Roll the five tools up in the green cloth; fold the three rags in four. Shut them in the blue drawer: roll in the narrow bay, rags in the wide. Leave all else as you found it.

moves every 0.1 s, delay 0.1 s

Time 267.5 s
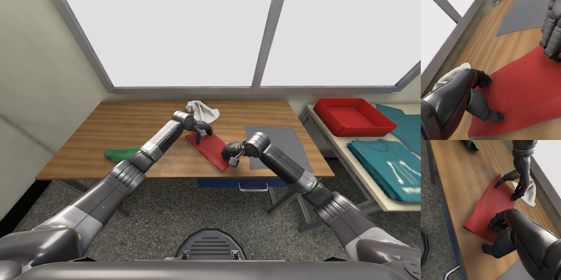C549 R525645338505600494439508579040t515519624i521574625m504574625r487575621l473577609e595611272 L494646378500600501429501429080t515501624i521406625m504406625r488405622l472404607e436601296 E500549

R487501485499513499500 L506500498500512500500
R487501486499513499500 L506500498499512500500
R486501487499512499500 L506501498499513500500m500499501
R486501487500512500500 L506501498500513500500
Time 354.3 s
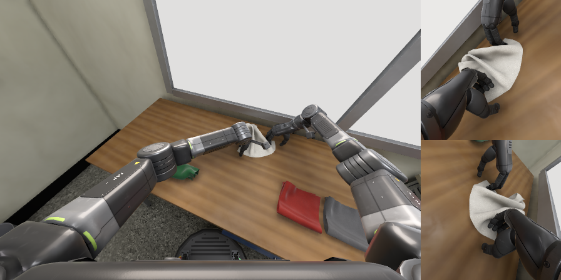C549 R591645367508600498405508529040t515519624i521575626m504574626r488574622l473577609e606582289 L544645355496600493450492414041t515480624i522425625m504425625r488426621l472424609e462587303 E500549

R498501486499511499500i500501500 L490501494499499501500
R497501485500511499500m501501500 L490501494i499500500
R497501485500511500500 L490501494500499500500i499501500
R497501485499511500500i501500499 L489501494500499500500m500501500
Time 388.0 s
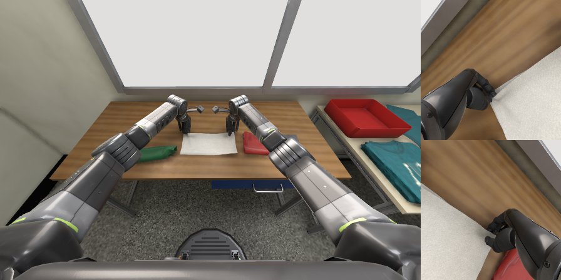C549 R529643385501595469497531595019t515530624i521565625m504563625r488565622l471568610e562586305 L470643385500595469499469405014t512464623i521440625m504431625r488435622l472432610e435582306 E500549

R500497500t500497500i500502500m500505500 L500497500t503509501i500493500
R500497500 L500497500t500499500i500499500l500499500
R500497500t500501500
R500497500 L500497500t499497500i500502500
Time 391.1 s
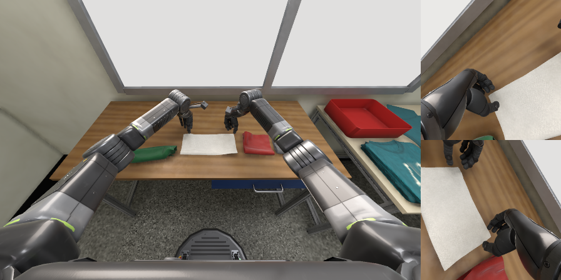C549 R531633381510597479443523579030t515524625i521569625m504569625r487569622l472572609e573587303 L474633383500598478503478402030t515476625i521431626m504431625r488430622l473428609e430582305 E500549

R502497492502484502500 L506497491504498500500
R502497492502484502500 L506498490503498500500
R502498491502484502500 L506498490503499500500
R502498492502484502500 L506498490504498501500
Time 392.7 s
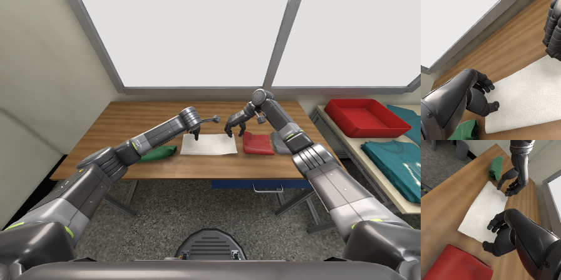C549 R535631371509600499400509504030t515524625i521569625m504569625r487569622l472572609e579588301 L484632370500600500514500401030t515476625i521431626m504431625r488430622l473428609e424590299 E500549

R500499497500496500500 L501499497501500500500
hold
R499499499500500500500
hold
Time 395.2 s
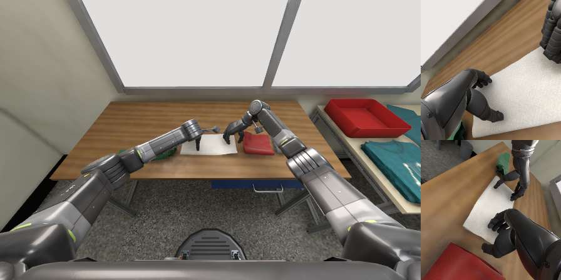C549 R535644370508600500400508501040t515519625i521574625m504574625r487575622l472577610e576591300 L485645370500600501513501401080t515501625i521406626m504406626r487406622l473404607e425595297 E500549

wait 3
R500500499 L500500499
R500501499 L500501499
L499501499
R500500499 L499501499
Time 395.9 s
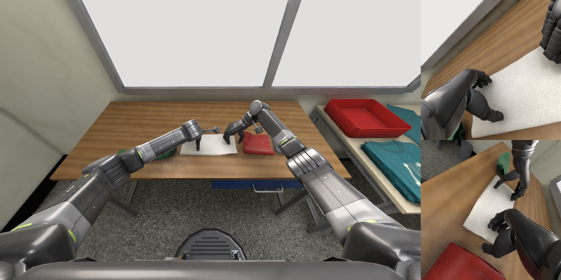C549 R535645370508600500400508501040t515519625i521574625m504574625r487575622l472577610e576591300 L485645370500600501513501401080t515501625i521406626m504406626r487406622l473404607e425595296 E500549

R500501499 L500501499
L500501499i500499500r500501500l500501501
R500501499 L500501499t500495501i500501500m500501500r500505500l500505502
R500501499 L500501499t500491501i500504500m500503500
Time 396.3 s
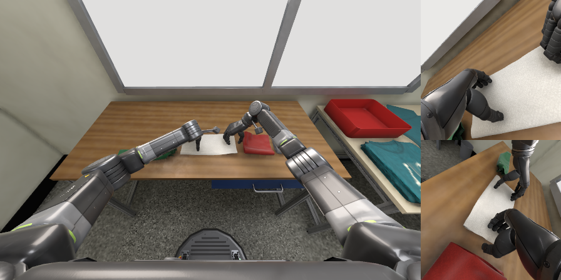C549 R535645370508600500400508501040t515519625i521574625m504574625r487575622l472577610e576592300 L485646371500600501513501401080t515501625i521406626m504406625r487406622l473405607e425595297 E500549

Lt500488501i500506501
R500501499 Lm500503500
Lt501495500i500502500r500502500l500501500
Lt501500500
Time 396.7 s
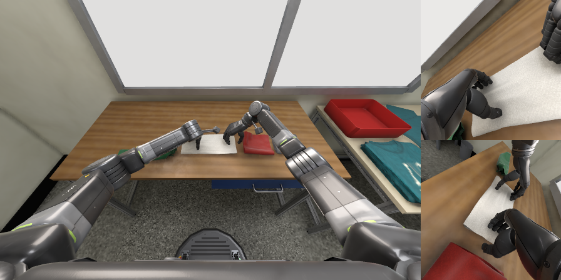C549 R535645370508600500400508501039t515519625i521574625m504574625r487575622l472577610e576592300 L485646371500600501513501401068t515492626i521411627m504409625r487410622l473409609e425595297 E500549

Lt501502499i500499499r500502500l500501500
R500501497500501499500m500501501 L500502499500501500500t500503499r500502500l500502500
R500501495500503499500 L500501499500503500500m500501500r500503500
R500501491500505499500i500501501 L500501500500505500500t500501500i500501500m500502500r500503500l500503500
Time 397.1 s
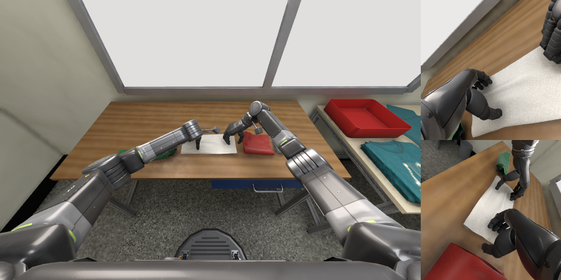C549 R535645370508600500400508503039t515519625i521574625m504574625r487575622l472577610e576592300 L485646371500600501512501401069t515494625i521410626m504409625r488413622l473412609e425595297 E500549

R501501488500506500500 L501501500500507500500m500502500r500503500
R501502485500508500500 L501501501500509500500
R500502482499511500500 L502501502500512500500t500500499
R499502480499513499500 L502500502500513500500
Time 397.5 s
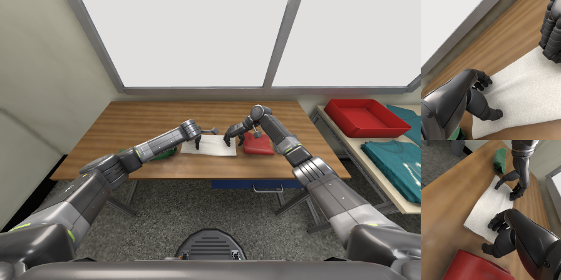C549 R535645366508600500401508513040t515519625i521574626m504575626r487575622l472577610e581596295 L485646372500600501501501400069t515496625i521411626m504411625r488416622l473414609e424595297 E500549

R498502479499513499500i501501500 L502500502500513500500
R498502479499513500500 L503501503500514500500t500499500i500501500m500502500r500502500l500502500
R497502479499513500500i501502500 L503501503500514499500t500498501i500502500
R496501480500513499500 L504500502499513499500l500502500
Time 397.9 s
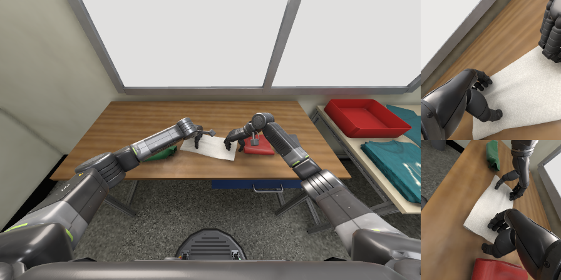C549 R534645357507600497406508534040t515519625i521574626m504574626r487575622l472577610e590604285 L487646374500600501479501402068t515495624i520412625m504413625r488418622l473416609e421593297 E500549

R495501480500512499500 L504501501499513500500m500501500r500501500
R495502480499513500500m500500499 L504501501500514500500
R494502481499513500500 L504501501500513500500
R493501481499513499500 L505501502500513500500
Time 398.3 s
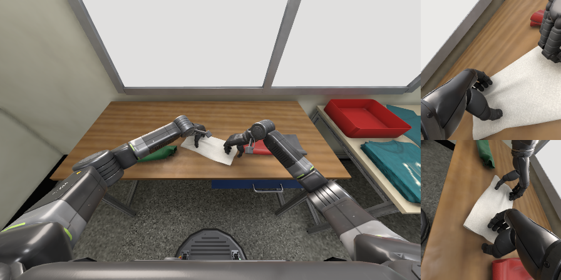C549 R532645350507600496413508549040t515519625i521575626m504575625r487575622l472577610e593607280 L488646374500600501462501407066t515495625i520413625m504414625r488418622l473417609e421591298 E500549

R492501481499513499500 L506501501500514500500
R492502481499514500500 L506501501500514500500
R491502482500514500500i500500499 L505501501500513500500
R491501482499513499500 L506500500500513500500
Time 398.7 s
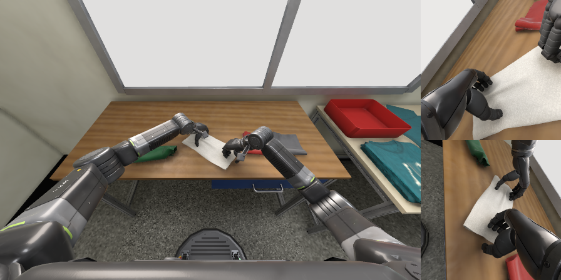C549 R528645343506600495425508566040t515519625i521575625m504575625r487575622l472577610e594611274 L491646375500600501445501416066t515495625i520413625m504414625r488418622l473417609e422589299 E500549

R490501483499513499500 L506501500500513500500
R489501484500513500500m500500501 L507501500500513500500
R488501484500513500500i500500501 L507500499499513500500
R488501485499513500500 L507500499499513500500
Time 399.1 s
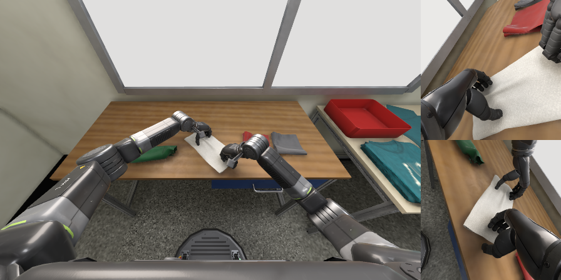C549 R524645337505600494439508579040t515519625i521575625m504574625r487575622l472577610e592615269 L493646376500600501430501428066t515495625i520413625m504414625r488418622l473417609e424588301 E500549

R488501485499513499500 L507501499500514500500
R487501486499513499500 L508501499500514500500
R486501487499514500500 L508500498500514500500
R486501488499513500500 L508501497500513500500
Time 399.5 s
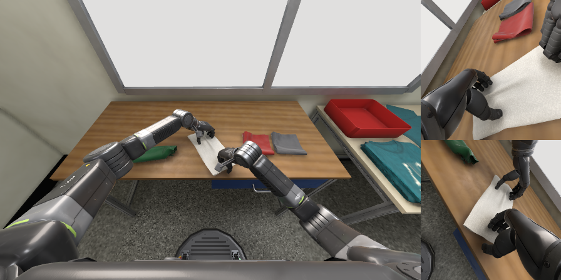C549 R519645332504600493456508589040t515519625i521574625m504574625r487575622l472577610e586619266 L496646376500600501418501443066t515494625i520413625m504414625r488419622l473417609e428587303 E500549

R486501488499513499500 L508501497500513500500
R486501489500513499500 L508500497500513500500
R485501490500513500500m500501500 L508500497500514500500
R485501490499513500500 L509501497500514500500
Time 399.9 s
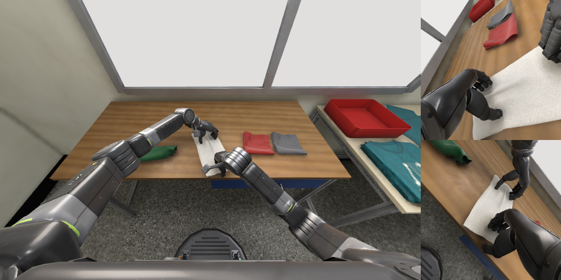C549 R513645327502600492476508597040t515519625i521574625m504574625r487575622l472577610e576624263 L500646375501600501407501463066t515495625i520413625m504414625r488419622l473417609e435587304 E500549

R485501491499514500500 L509501497500513500500
R487501493499513500500 L508500496500512500500
R488501494499510500500 L507500496499511500500
R490501495500508499500 L506500497499508500500
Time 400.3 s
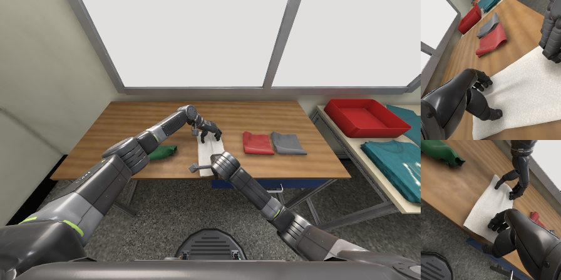C549 R508645325500600492493508599040t515519625i521574625m504575625r487575622l472577610e569626262 L503646374501600501402501478066t515495625i520413625m504414625r488419622l473417609e441586306 E500549

R493501496500506499500 L505501497500506500500
R496501497499504500500 L503501497500504500500
R498501498 L501500498500502501500
hold
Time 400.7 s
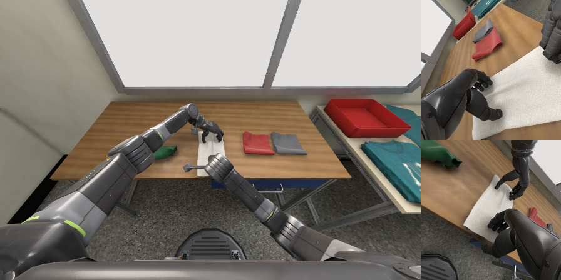C549 R505645324500600492501508600040t515519625i521574625m504575625r487575622l472577610e565627262 L505646374501600500401501486066t515495625i520413625m504414625r488419622l473417609e445584306 E500549

L500501499500500500500
hold
Rm501500501
hold
L500499499
hold
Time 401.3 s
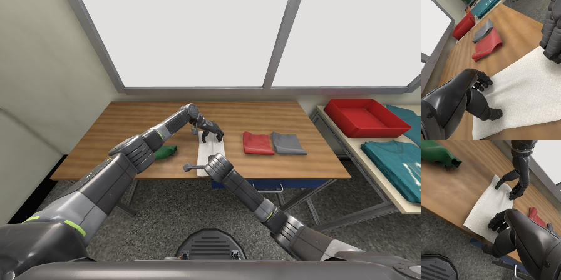C549 R505645324500600492501508600040t515519625i521574625m505574626r487575622l472577610e564627262 L505646374501600500401501486066t515494625i520413625m504414625r488419622l473417609e445584306 E500549

Rm500501500
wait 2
Lt500502500i501497500m500496501r500495500l500497500
Rm499501500 Lt500506500i501493500m500492501r500488500l500490499
Lt500508500i500491500m500491500r500486500l500489498
Li500493500m500492500
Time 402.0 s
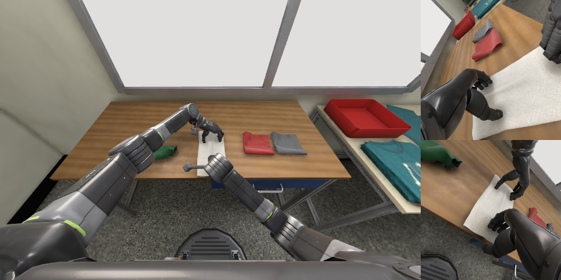C549 R505645324500600492501508600040t515519625i521574625m504574625r487575622l472577610e564627261 L505646374501600500401501486074t515498625i521408626m504409626r488410622l472409608e445584306 E500549

Li500497500m500494500l500496498
Lm500496500
hold
L500498499t500499500i500501500m501500500r500503500l499499500
L500493499t500494501i500503501m500502500r500505500l499501501
L500487499t500489501i500506501m500504500
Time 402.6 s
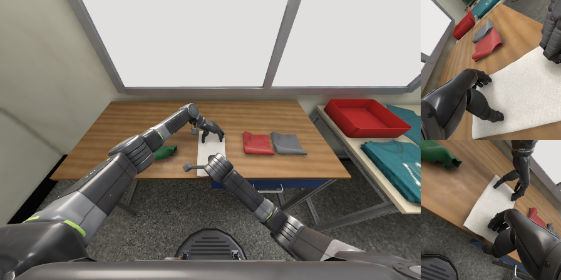C549 R505645324500600492501508600040t515519625i521574625m504574625r487575622l472577610e564627261 L505646374501600500401501486083t515502625i521404626m504403625r488404622l473406608e445584306 E500549

L499479499t500502500i500499500m499500500r500497500l500497499
Rm501501501 L494476498500498500500m500499500l500496498
L486476495500494500500t500507499
L476480493500489500500
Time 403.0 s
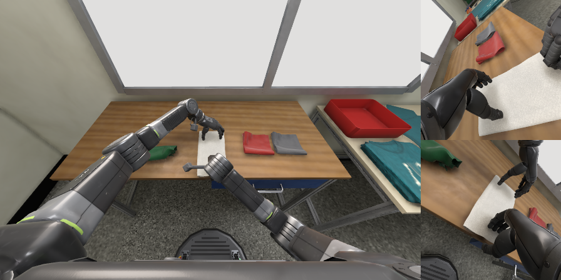C549 R505645324500600492501508600040t515519625i521574625m504574625r487575622l472577610e564627261 L504638373501600500401501485080t515500625i521405626m504405625r488405622l472405607e441582307 E500549

L469486491500485500500
Rm500501500 L465490489500483500500
L464491489499484500500e456499485
L464490490499484500500e459496484
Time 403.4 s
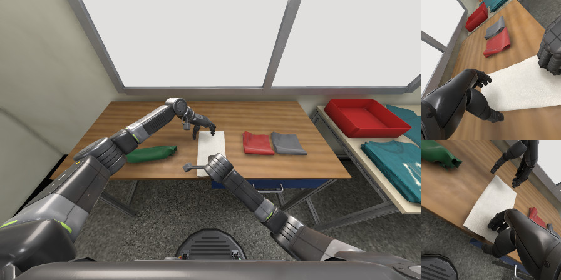C549 R505645324500600492501508600040t515519625i521574625m504574625r487575622l472577610e564627261 L492632370500600501406500465083t515502625i521404626m504405625r488404622l472403606e422584302 E500549

L465490490500483500500e463496483
L465490489500483500500e464496481
L465490490500483500500
L465491490499483500500
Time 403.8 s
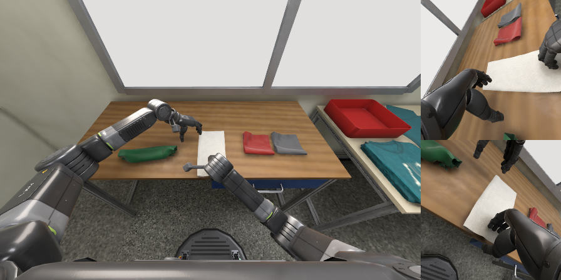C549 R505645324500600492501508600040t515519625i521574625m504574625r487575622l472577610e564627262 L474627366500600501419501441083t515502625i521404626m504405625r488404622l472403606e402581293 E500549

L465491490499484500500
Rm499501501 L465491490500484500500
L465490490500483500500
L465490490499483500500
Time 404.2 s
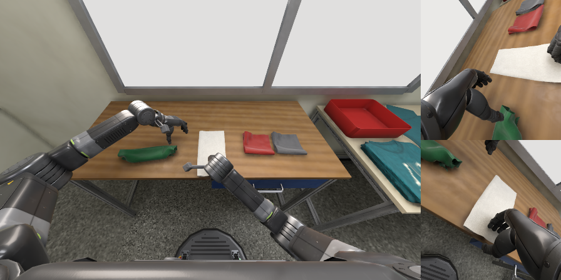C549 R505645324500600492501508600040t515519625i521574625m504574625r487575622l472577610e565627262 L461624362500600501434501425083t515502625i521404626m504405625r488404622l472403606e393580286 E500549

Rm500501500 L465491490499483501500
L466491490500484501500
L465490490500484500500
L467491490500484500500
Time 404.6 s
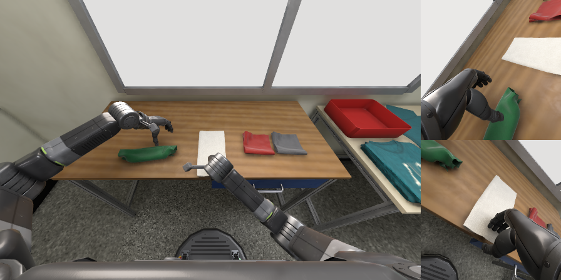C549 R505645324500600492501508600040t515519625i521574625m504575625r487575622l472577610e565627262 L444620357500600500458500409083t515502625i521404626m504405625r488404622l472403606e382576274 E500549

L472492492500486501500
L477494493499489501500
L483495495499492500500
L490496497500495500500
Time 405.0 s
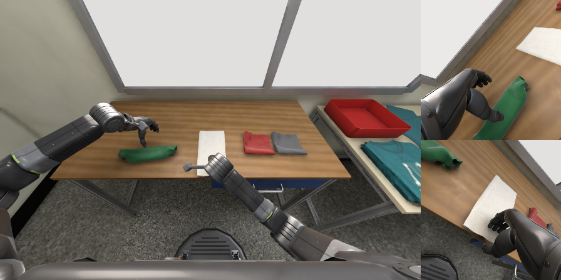C549 R505645324500600492501508600040t515519625i521575625m504575625r487575622l472577610e565627262 L433617355500600500475500403083t515502625i521404626m504405625r488404622l472403606e378573270 E500549

Rm501500500 L496497499
hold
hold
hold
